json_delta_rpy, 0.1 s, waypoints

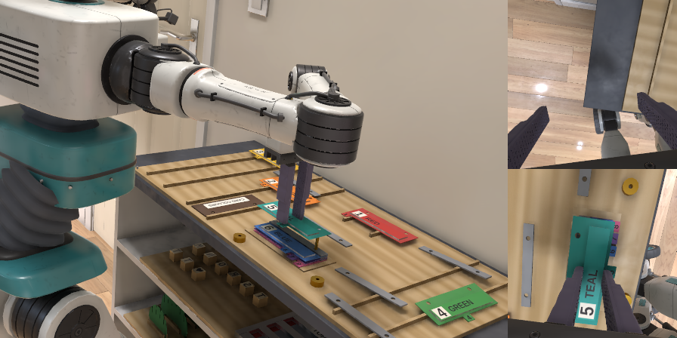R 291 -367 878, 1 0 -100, -96 28 -1, 27. L 410 180 953, 0 0 -100, 0 -100 0, 128. Base. Camera -705 -971 1399, 76 54 -35, 61 -79 11

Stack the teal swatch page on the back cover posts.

{"right": {"position": {"x": -4.7, "y": -0.8, "z": -1.6}, "rotation": {"roll": -0.1, "pitch": 0.6, "yaw": 0.1}, "grip": 0.15}, "left": {"position": {"x": -0.4, "y": 0.0, "z": 0.6}, "rotation": {"roll": 0.1, "pitch": 0.0, "yaw": 0.0}}, "base": {"forward": -0.3, "left": 0.1, "turn_left": 0.0}}
